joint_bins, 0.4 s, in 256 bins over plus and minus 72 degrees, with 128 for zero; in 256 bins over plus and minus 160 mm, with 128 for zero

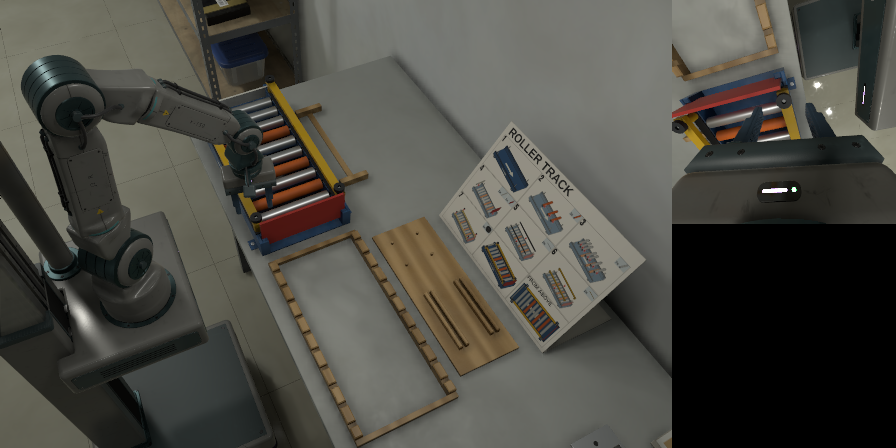R joints -39 0 -28 136 0 44 110, 363 62 946, 0 0 -100, -99 16 0, 61. Torso joints 464. Base. Camera 188 -786 1967, 25 56 -79, 91 -41 0

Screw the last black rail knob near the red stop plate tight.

128 115 132 116 122 152 136 237 128 128 128 128
